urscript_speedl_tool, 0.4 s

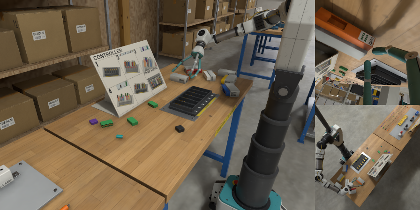R 212 496 1319, -34 73 -60, 85 -4 -53, 94, tips 0 -124 186, 15 9 200, -15 9 199. Base. Camera 1398, 1 48 88, 100 -2 0

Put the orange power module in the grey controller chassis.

speedl(in_tool([0.012, -0.010, 0.026, 0.00, 0.00, 0.00]), a=5)
rq_move(118)
set_thumb([0.000, 0.000, 0.000])
set_index([0.000, 0.000, 0.000])
set_middle([0.000, 0.000, 0.000])
set_base([0.000, 0.000, 0.000])
